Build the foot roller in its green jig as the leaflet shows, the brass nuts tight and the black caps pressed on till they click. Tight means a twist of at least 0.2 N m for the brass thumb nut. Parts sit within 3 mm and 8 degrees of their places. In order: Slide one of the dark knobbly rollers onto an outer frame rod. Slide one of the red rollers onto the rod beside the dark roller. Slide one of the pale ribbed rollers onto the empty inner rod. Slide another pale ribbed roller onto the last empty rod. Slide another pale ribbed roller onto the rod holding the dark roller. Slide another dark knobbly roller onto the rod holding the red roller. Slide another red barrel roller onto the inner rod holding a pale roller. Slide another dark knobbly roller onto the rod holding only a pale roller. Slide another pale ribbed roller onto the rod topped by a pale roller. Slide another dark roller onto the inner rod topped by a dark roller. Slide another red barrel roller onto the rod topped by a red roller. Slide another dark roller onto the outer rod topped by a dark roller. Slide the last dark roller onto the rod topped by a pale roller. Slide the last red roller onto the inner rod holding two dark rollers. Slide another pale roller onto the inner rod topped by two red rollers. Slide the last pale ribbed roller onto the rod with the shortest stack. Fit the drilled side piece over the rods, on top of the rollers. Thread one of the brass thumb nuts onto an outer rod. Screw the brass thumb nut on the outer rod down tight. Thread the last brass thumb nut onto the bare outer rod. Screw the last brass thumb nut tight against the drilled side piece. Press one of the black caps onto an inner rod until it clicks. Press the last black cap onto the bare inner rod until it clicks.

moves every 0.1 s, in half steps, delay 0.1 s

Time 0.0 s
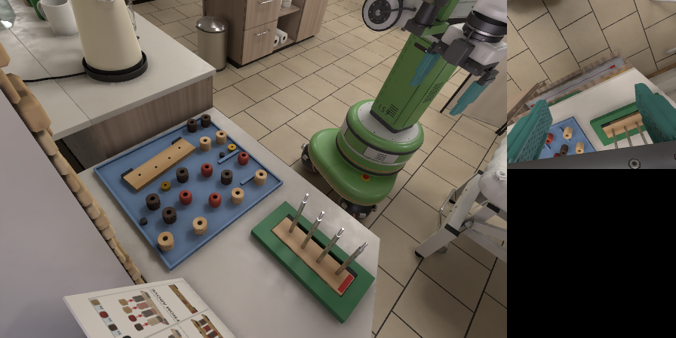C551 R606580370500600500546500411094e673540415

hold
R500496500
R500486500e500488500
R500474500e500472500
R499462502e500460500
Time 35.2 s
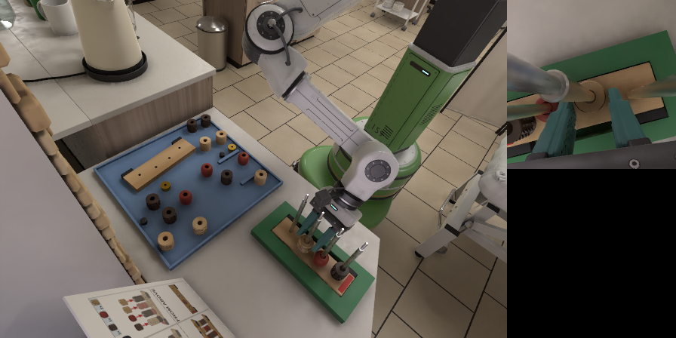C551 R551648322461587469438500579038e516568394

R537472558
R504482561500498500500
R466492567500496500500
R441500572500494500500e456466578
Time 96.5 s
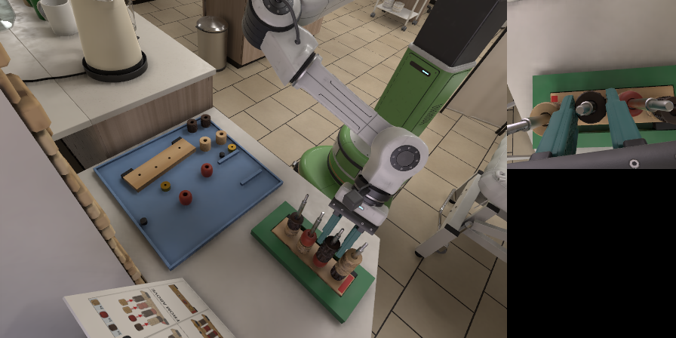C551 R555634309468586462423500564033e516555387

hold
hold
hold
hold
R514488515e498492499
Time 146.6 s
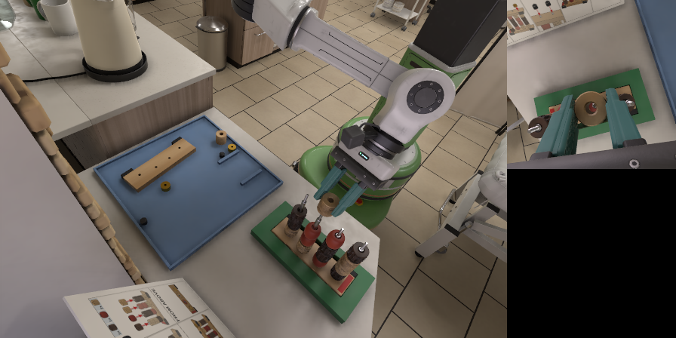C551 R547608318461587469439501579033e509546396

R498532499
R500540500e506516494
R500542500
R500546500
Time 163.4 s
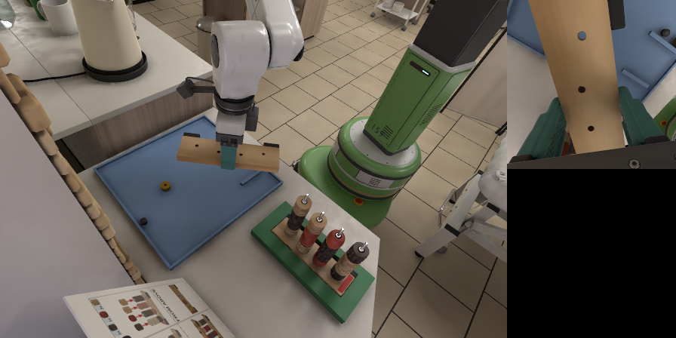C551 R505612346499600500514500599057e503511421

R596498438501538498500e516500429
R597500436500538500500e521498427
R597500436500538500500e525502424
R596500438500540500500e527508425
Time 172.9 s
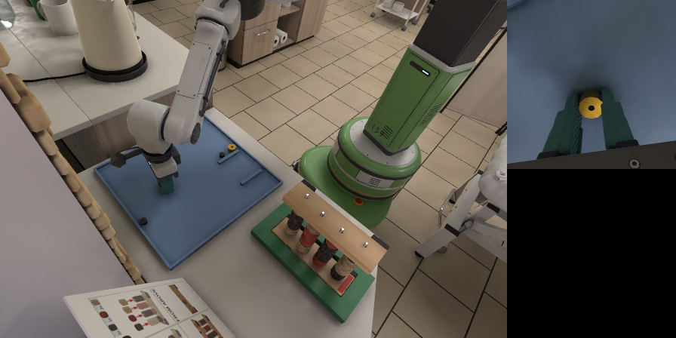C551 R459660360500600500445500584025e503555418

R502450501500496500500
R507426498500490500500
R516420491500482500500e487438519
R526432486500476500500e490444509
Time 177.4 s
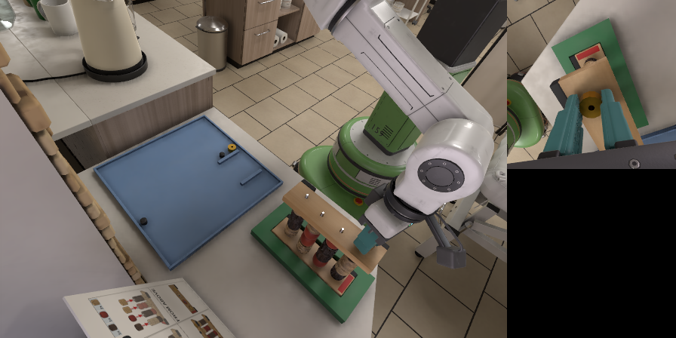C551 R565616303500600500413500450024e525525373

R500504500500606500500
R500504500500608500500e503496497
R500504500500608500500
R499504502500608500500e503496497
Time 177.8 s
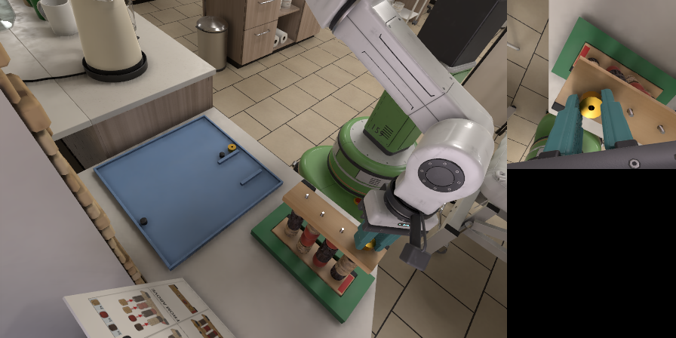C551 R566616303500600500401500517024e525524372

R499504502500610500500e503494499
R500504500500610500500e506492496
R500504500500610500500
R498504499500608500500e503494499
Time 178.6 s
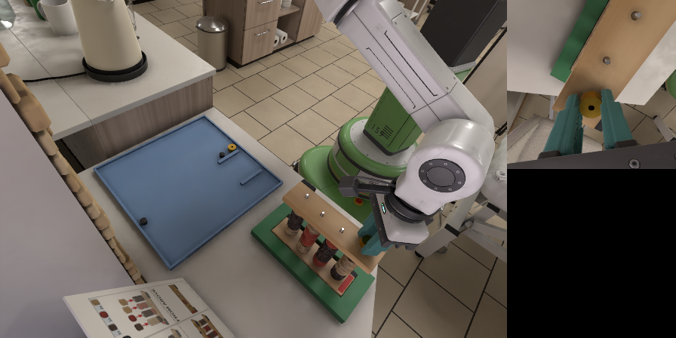C551 R566616303500600500527500596024e527521371

R499502502500608500500e506492496
R499502502500610500500
R499502502500610500500e505490498
R499502502500608500500
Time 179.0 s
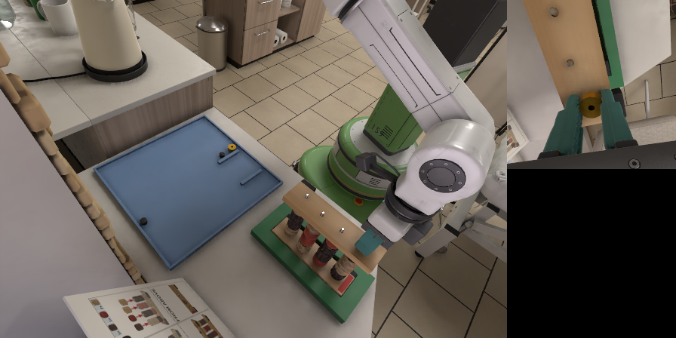C551 R566616303500600500582500557024e528519371

R499502502500608500500e505490498
R499502502500608500500e508486496
R499502502500608500500
R499502502500608500500e508488496
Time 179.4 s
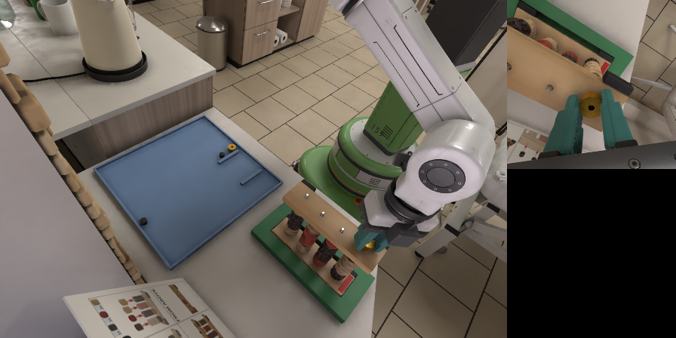C551 R566616303500600500598500482024e529517370

R499502502500608500500
R499502502500608500500e510484495
R499502502500608500500
R499502502500608500500
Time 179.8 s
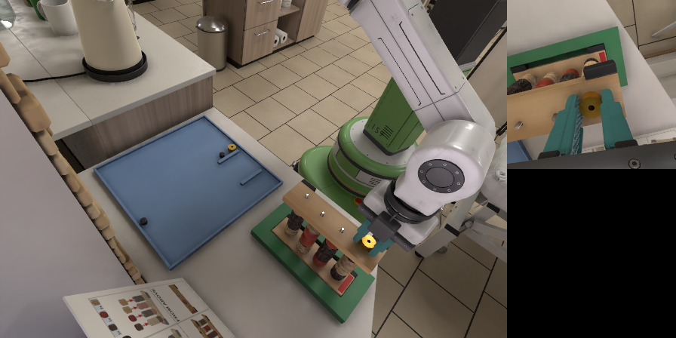C551 R565616303500600500557500418024e531514369

R499500502500608500500e495508502
R499500502500604500500
R499500502500586500500
R499500502500562500510e508490494
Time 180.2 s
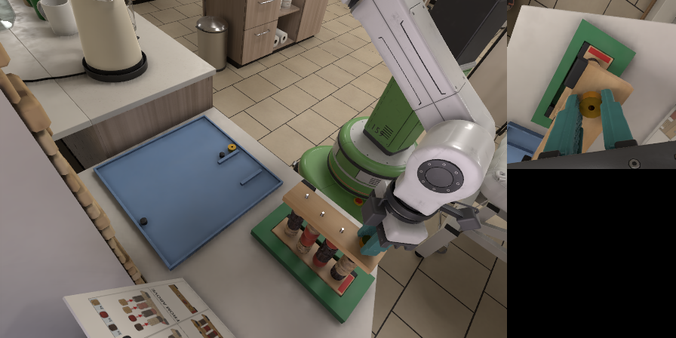C551 R565616303500600500482500402024e531514369

R500500500500534500506
hold
R500500500500502500500
hold
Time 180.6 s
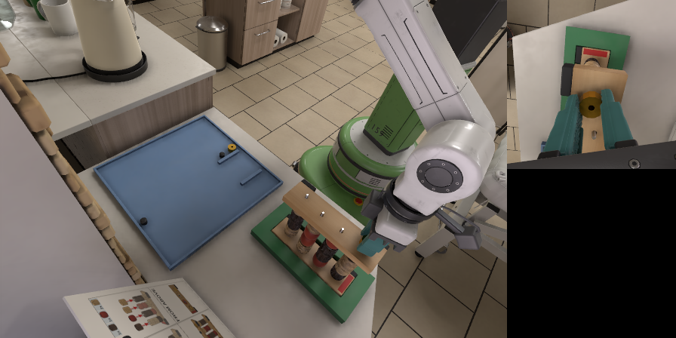C551 R565616303500600500454500411026e532513369

hold
R500500500500492500503
R500500500500454500500
R500498500500414500500e490514505
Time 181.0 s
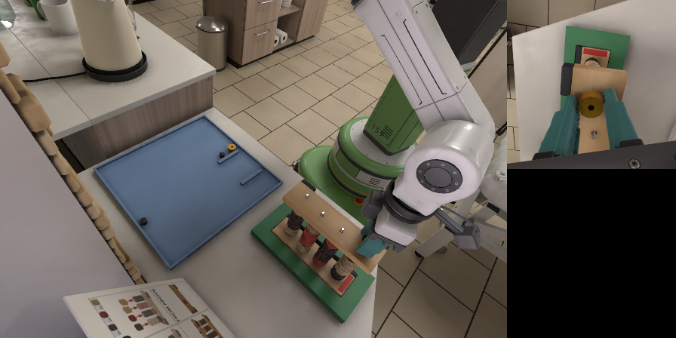C551 R565616303500600500456500410030e532513369

R500498500500394500500
R500500500500390500500e492512504
R499500502500388500500
R502500501500388500500e495510502
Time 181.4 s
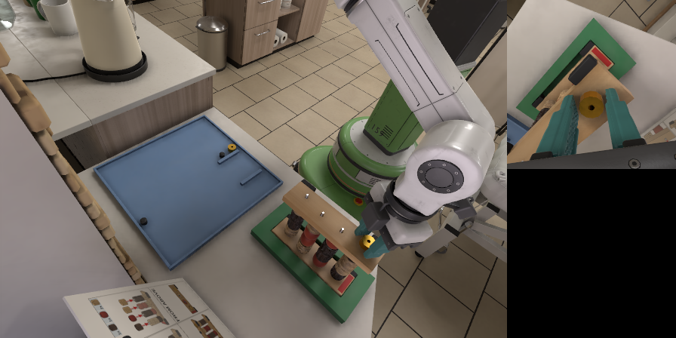C551 R565616303500600500524500403033e529516370

R500500500500390500500
R500498500500390500500e495510502
R499500502500388500500
R502500501500388500500e494508504
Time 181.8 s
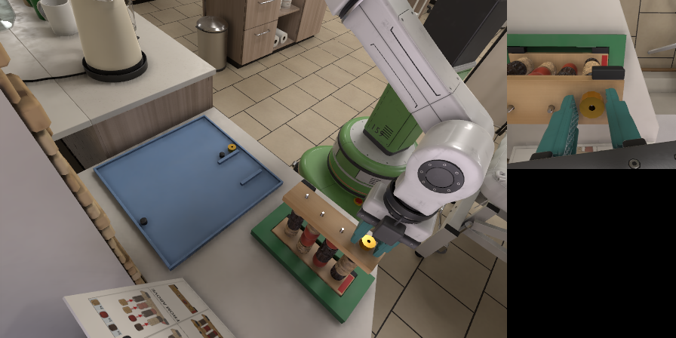C551 R565616303500600500592500460033e527520371

R500500500500388500500
R500498500500388500500e497506501
R500500500500390500500
R502500501500390500500e497506501
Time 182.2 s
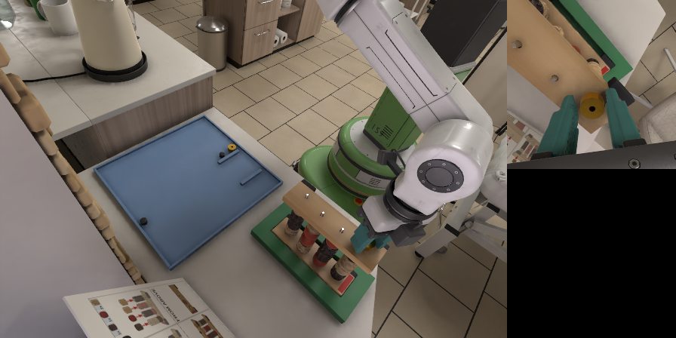C551 R565616303500600500592500540033e526522372

R502500501500388500500
R500498500500388500500e497506501
R500500500500390500500
R500500500500390500500e497504503
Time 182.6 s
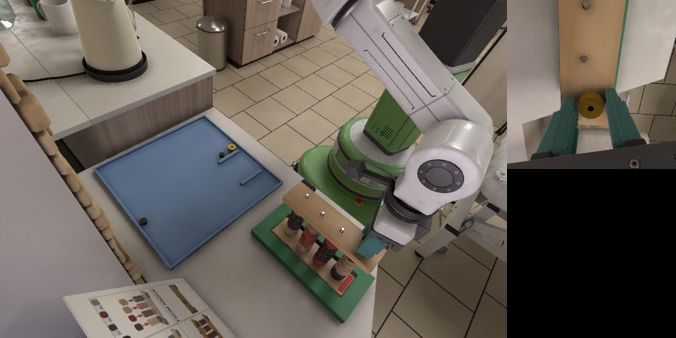C551 R566616303500600500543500590033e526523372

R500500500500388500500
R500498500500388500500e500502500
R499500502500390500500
R500498500498390499500e497502503
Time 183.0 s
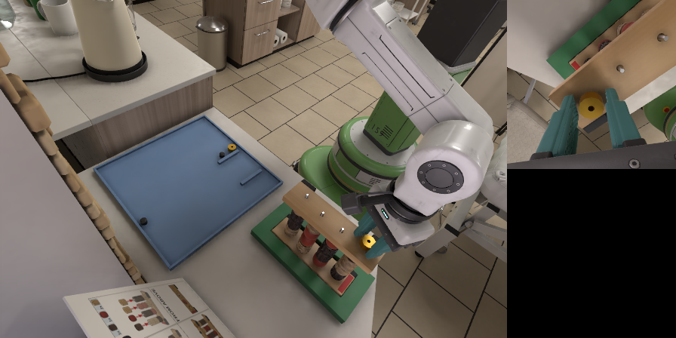C551 R566616303500600500464500593033e525525372

R500500500498388499500
R500500500500388500500e500502500
R499500502500388500500
R500498500500392500500e500502500
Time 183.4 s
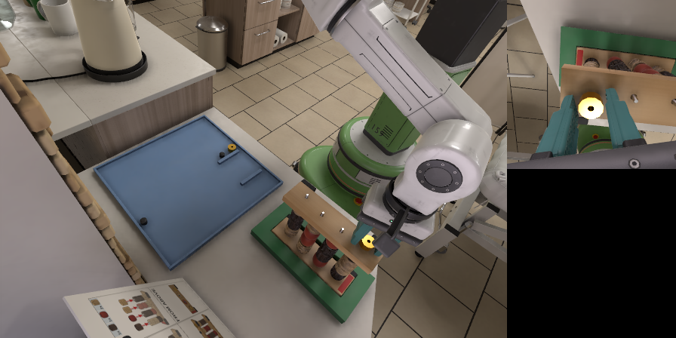C551 R565616303500600500408500538033e525526373

R500498500500412500500
R502500501500436500500
R500500500500466500500
R500500500500488500500
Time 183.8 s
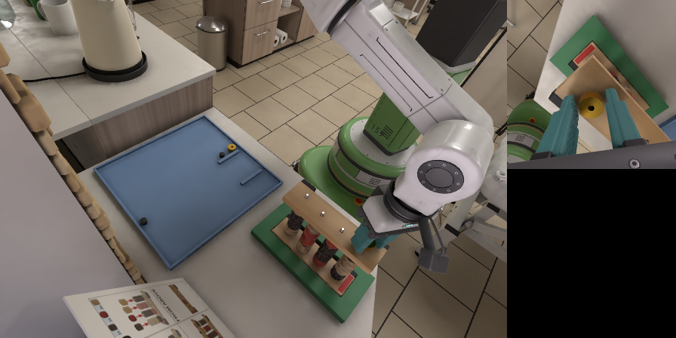C551 R565616304500600500404500471033e525527373

hold
R500500500500500500480
R500498500
hold
hold
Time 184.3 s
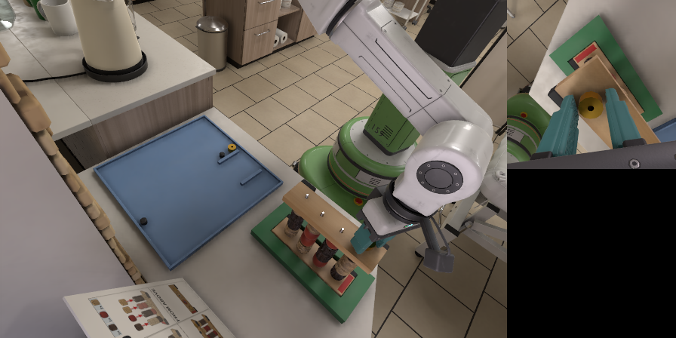C551 R565616303500600500405500469033e525527373

hold
hold
hold
hold
R500500500500546500500e503490499
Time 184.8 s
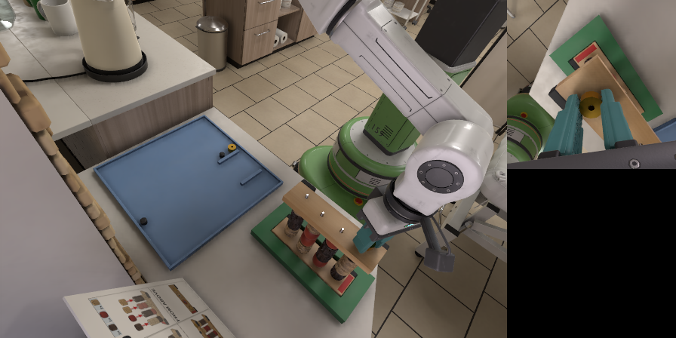C551 R565616303500600500405500469024e525527373

R500500500500590500500
R500500500500610500500e503494497
R500500500500612500500
R500500500500612500500e503494497
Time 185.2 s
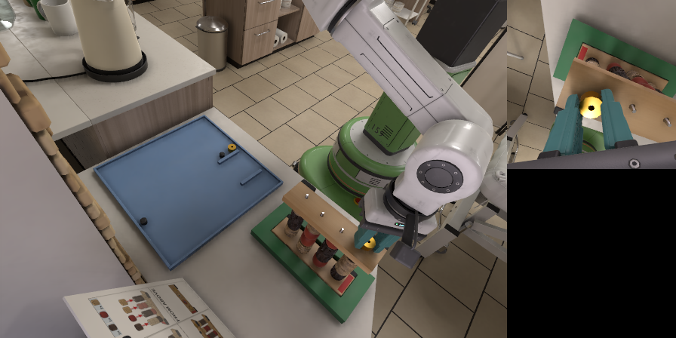C551 R566616303500600500405500531024e525526372

R500500500500610500500
R500500500500610500500e503492499
R497500501500612500500
R497500501500612500500e503490499
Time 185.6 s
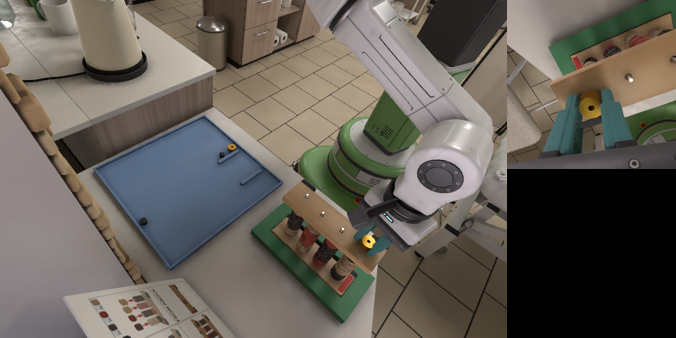C551 R566616303500600500456500590024e525525372

R497500501500612500500
R499500502500612500500e503492499
R499500502500612500500
R499498502500612500500e503492499
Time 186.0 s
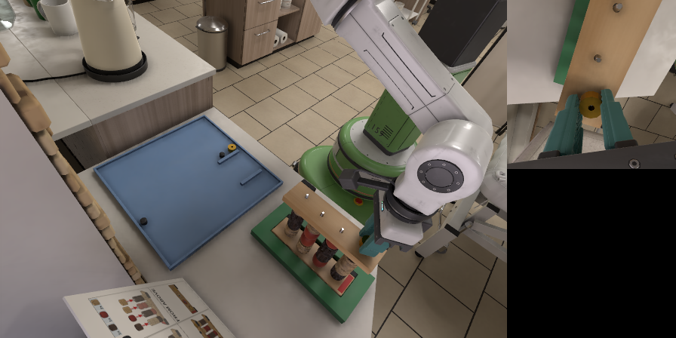C551 R566616303500600499545500589024e526523372

R499498502500612500500
R499498502500610500500e506490496
R499500502500610500500
R499498502500612500500e505488498
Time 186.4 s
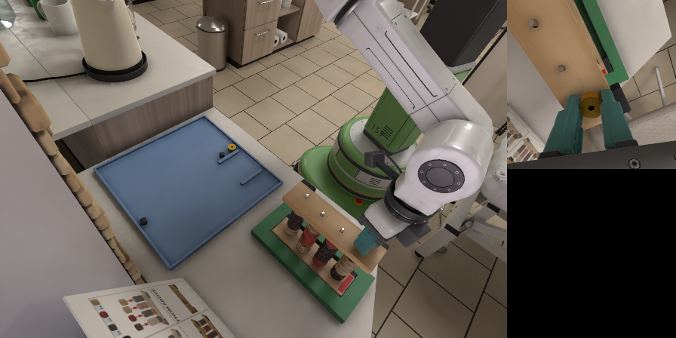C551 R566616303500600499592500538024e527522371

R499498502500612500500
R499498502500612500500e505488498
R499498502500612500500e508486494
R499498502500610500500
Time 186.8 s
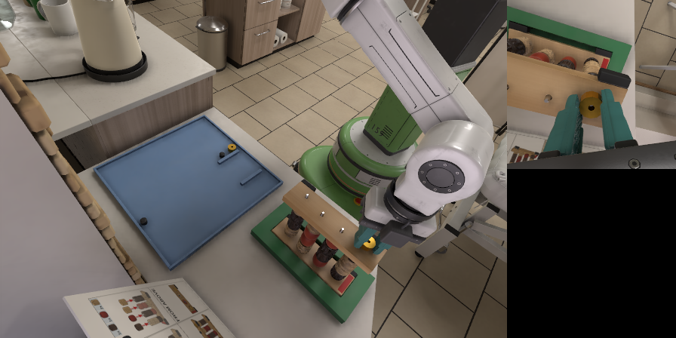C551 R565616303500600500591500458024e528520371

R499498502500610500500e504488499
R499498502500612500500e508486496
R499498502500612500500e510482495
R499498502500612500500
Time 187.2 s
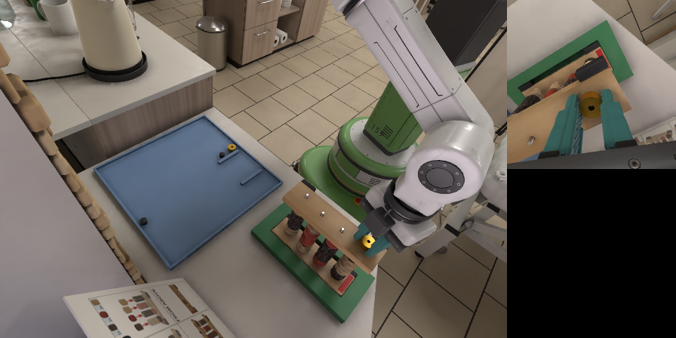C551 R565616303500600500532500405024e529517370

R499498502500608500500e507484498
R499498502500588500500
R500498500500564500510
R500498500500536500506
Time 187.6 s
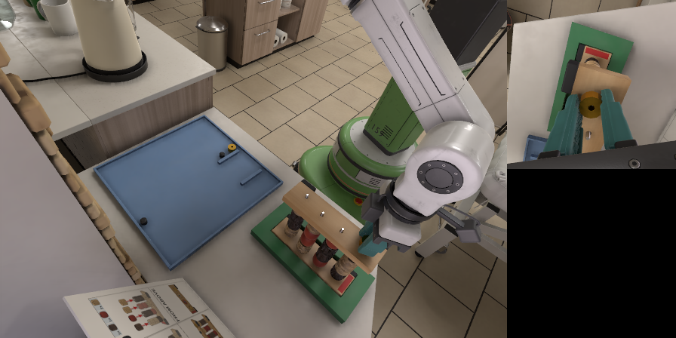C551 R565616303500600500464500407024e531515369

hold
hold
R502498501500492500500
R502500501500454500503e499500502
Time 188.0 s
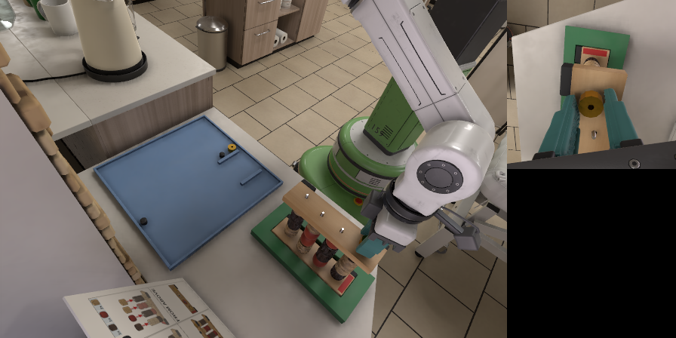C551 R565616303500600501454500411030e531514369

R500500500500414500500
R500500500500394500500e492512504
R499498502500388500500
R500498500500388500500e492510504
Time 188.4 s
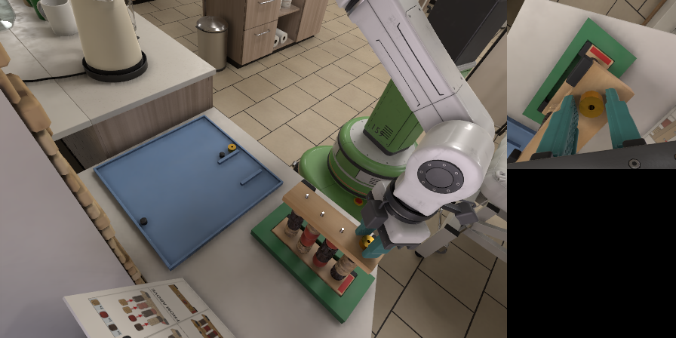C551 R565616303500600500525500403033e529517370

R500500500500388500500
R503500499500388500500e495510502
R501500503500390500500
R499500502500390500500e495510502
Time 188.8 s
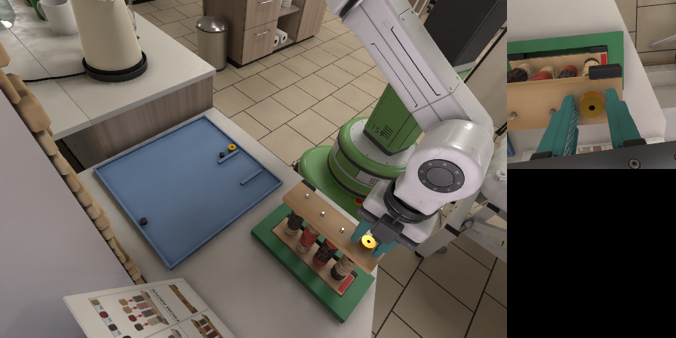C551 R565616303500600500582500443033e528519371

R500500500500388500500
R501498498500388500500e497506501
R500498500500390500500
R500500500500390500500e497506501
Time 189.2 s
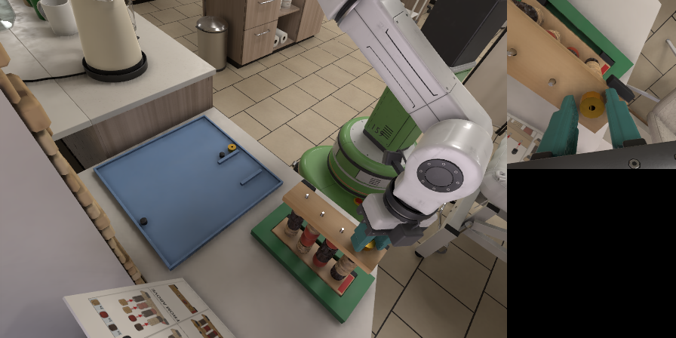C551 R565616303500600500598500520033e527521371

R501502503500388500500
R502498501499388502500e497504503
R500498500499388502500
R500498500500388500500e497506501
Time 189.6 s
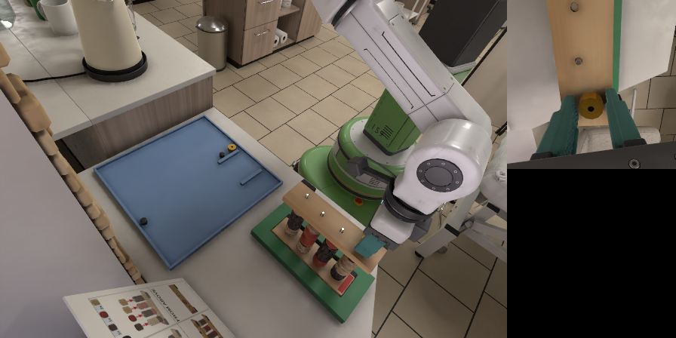C551 R565616303500600499552501585033e526523372

R500500500500390500500
R500500500500390500500e497506503
R500500500500390500500
R500498500500388500500e501504498
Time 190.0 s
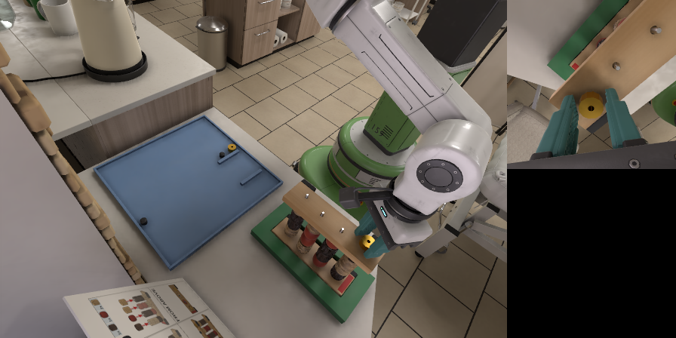C551 R565616303500600500465500594033e525525372

R499500502500388500500
R500500500500388500500e500502500
R500500500500390500500
R500498500500390500500e500502500
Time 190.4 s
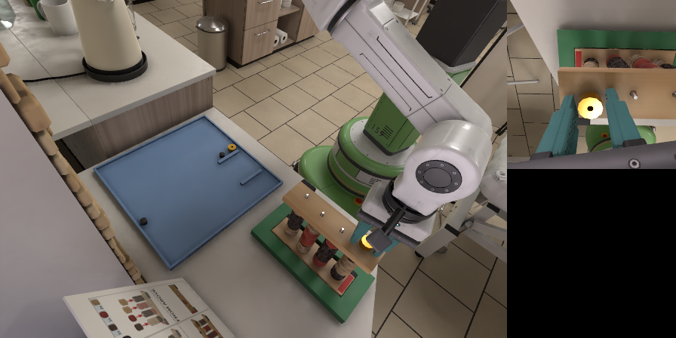C551 R565616303501600500412500547033e525526373

R499500502500392500500
R500500500500410500500e500500500
R502500501500436500500
R500498500498466499500
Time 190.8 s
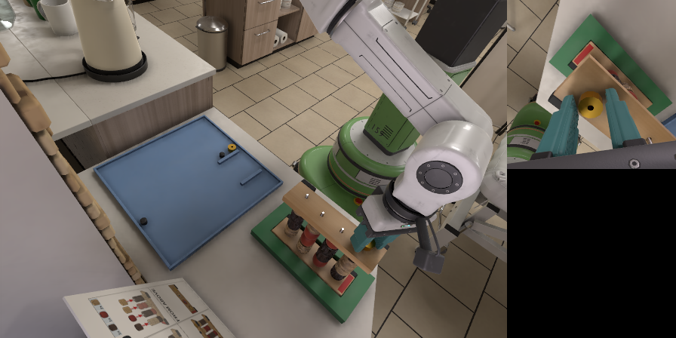C551 R565616303500600501403500475033e525526372

R500500500500488500500
hold
R502498501500500500480
hold
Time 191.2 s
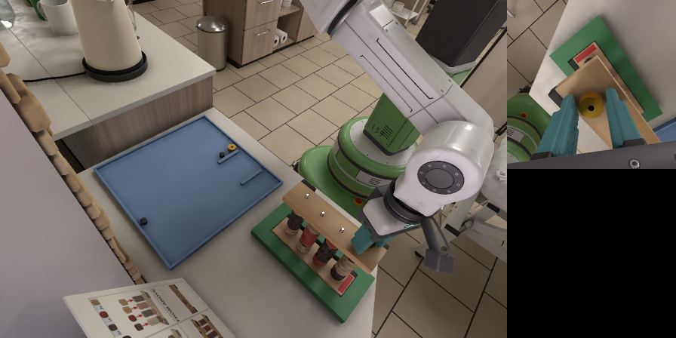C551 R565616303500600500405500469033e525527373

hold
hold
hold
hold
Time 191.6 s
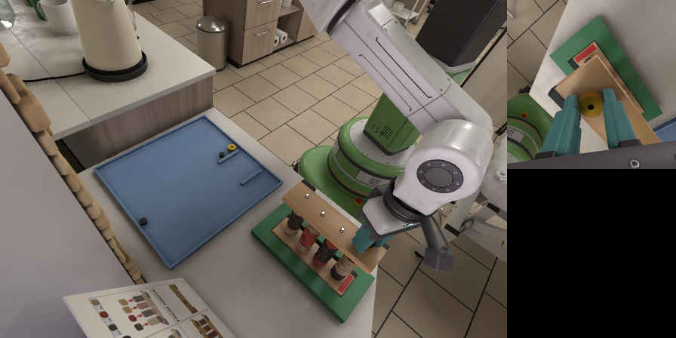C551 R565616304500600500405500469025e525526373

R500500500
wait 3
R500500500500546500500
R500500500500590500500e503494497
R500500500500610500500
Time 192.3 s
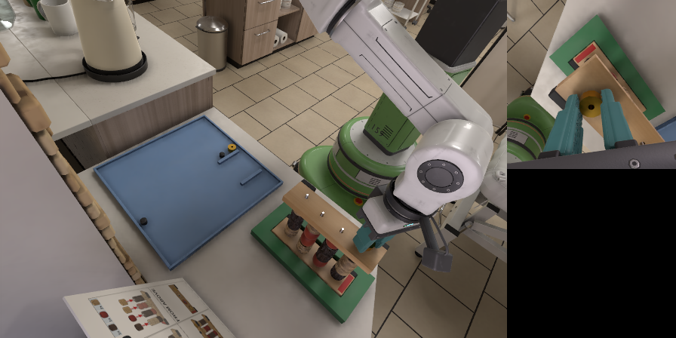C551 R565616304500600500402500481024e524527373

R500500500500610500500e503492499
R500500500500612500500
R498500499500612500500e503494497
R498500499500612500500
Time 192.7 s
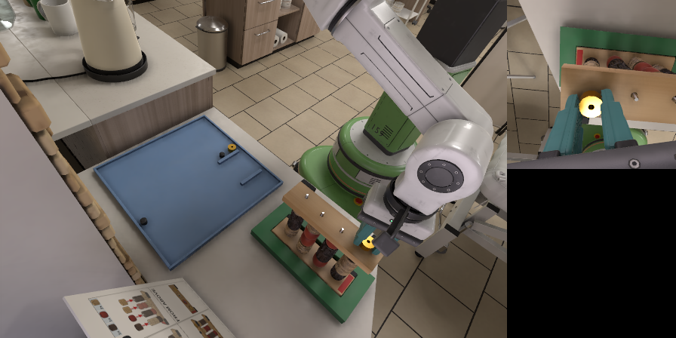C551 R566616304500600500418500558024e525525372

R498500499500612500500e503492499
R497500501500612500500
R497500501500610500500e503492499
R497500501500610500500
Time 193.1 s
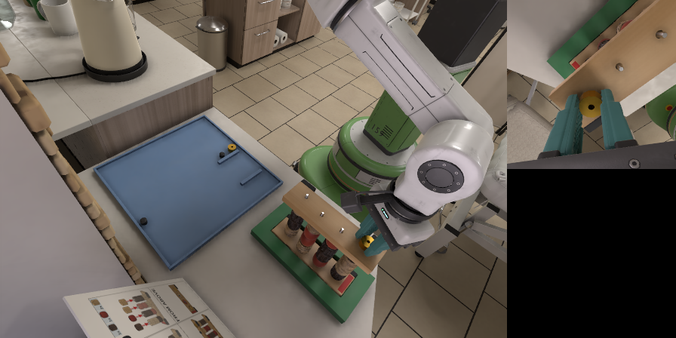C551 R566616303500600500486500599024e526524372

R497500501500612500500e503492499
R497500501500612500500
R499500502500612500500e503492499
R499500504500612500500e503490499
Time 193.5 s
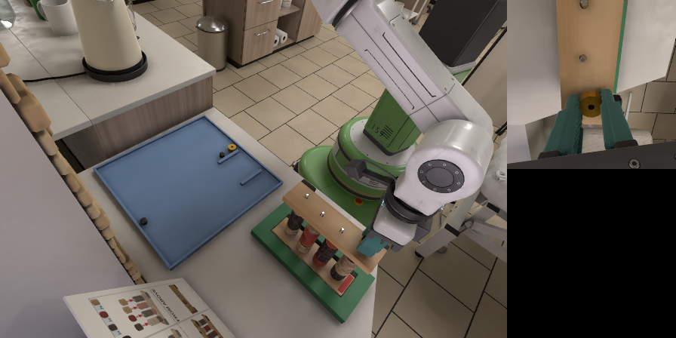C551 R566616303500600499562500578024e526523372

R499500504502612501500e505488498
R499500504502610501500
R497500501500610500500e505488498
R499500502500612500500
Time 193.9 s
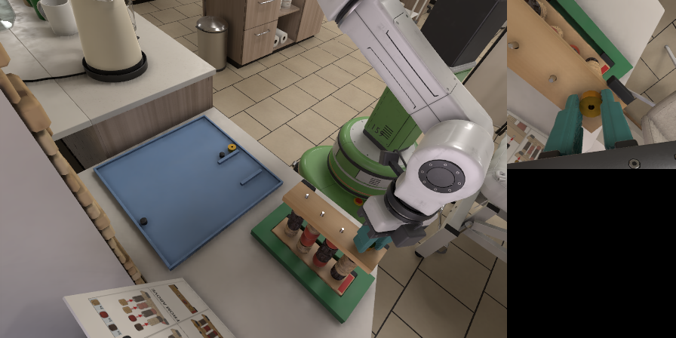C551 R566616303500600500600500498024e527520371

R499500502500612500500e505490498
R499500502500612500500e504488499
R499500502500612500500e508488494
R499500502500612500500
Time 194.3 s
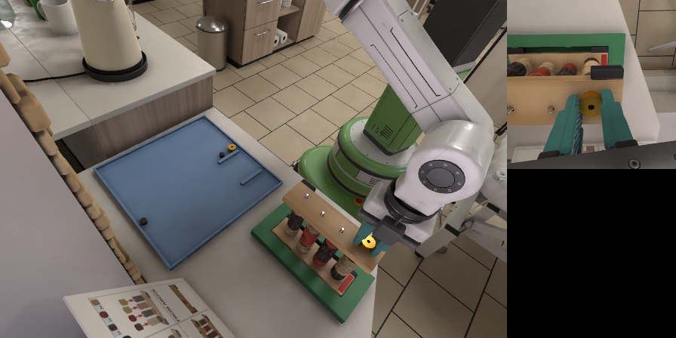C551 R565616303499600500567500426024e529518370

R499500502500610500500e504488499
R499500502500610500500e507484498
R500500500500608500500
R500502500500590500500e508488496
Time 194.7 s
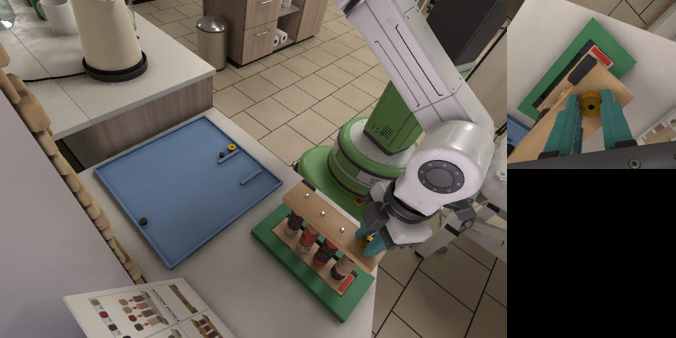C551 R565616303500600500503500400024e530516370

R500500500500564500510
R500500500500534500506
R500500500500512500500
hold
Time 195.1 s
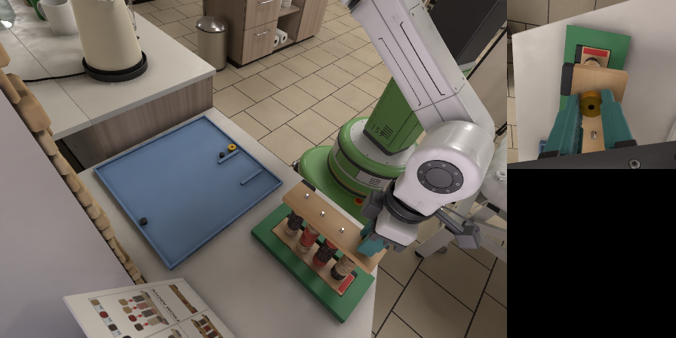C551 R565616304500600501455500411026e531515369

R500500500498492499500
R500500500500456500500e497504503
R500500500500414500503
R502498501500392500500e492512504
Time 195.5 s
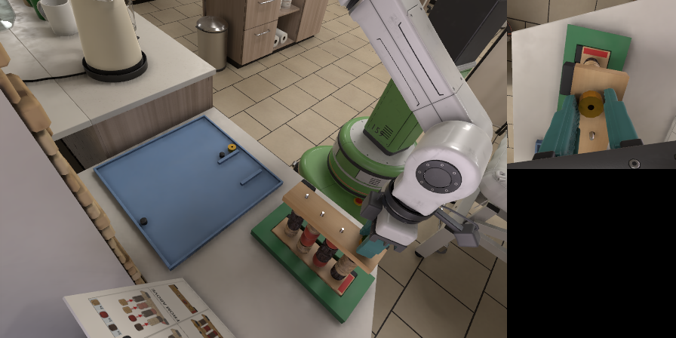C551 R565616304500600500466500406030e530515369

R499498502500388500500
R502500501500388500500e495508502
R500500500500390500500
R500498500500390500500e495510502
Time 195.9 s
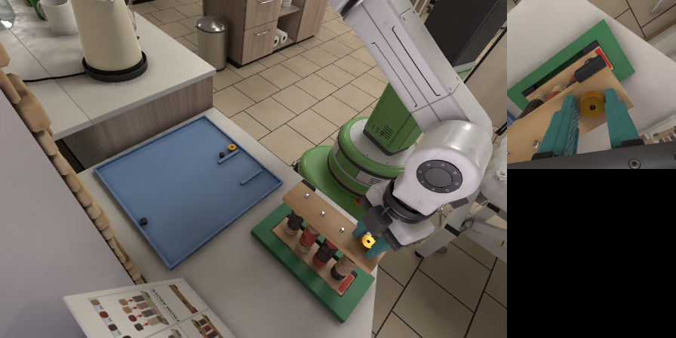C551 R565616304500600500553500415033e528518371

R500500500500390500500
R500500500500388500500e495510502
R500500500500388500500
R500498500500388500500e497506501
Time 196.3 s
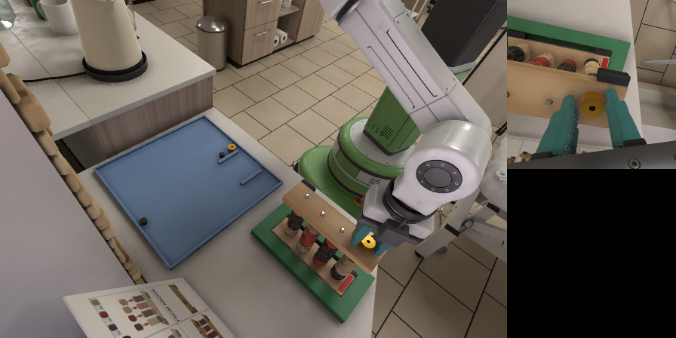C551 R565616303500600500595500470033e527520371

R502500501500390500500
R502500501499390502500e497506501
R500500500500388500500
R500498500500388500500e497506501
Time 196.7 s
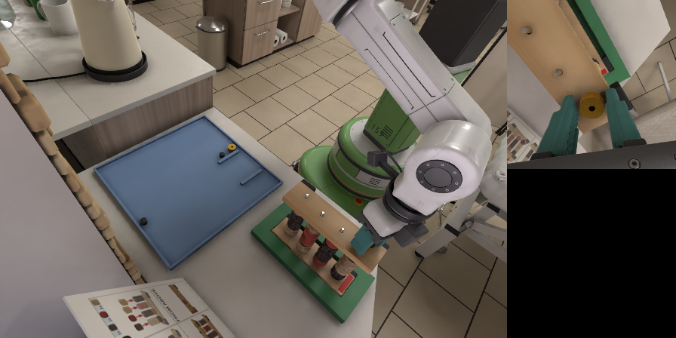C551 R565616304500600500588500548033e526522372

R500500500500388500500
R500500500499388502500e500502500
R500500500500390500500
R502498501500390500500e497504503
